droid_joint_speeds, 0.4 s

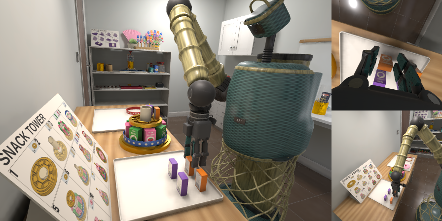R joints 140 7 43 117 -45 -45 86, 577 64 65, 0 0 -100, 30 95 0, 49. Torso joints 465. Camera 1007 442 400, -58 -76 -29, -80 60 5

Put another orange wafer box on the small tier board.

[-0.01, -0.01, -0.01, 0.00, -0.01, 0.02, 0.00, 0.56, 0.000]
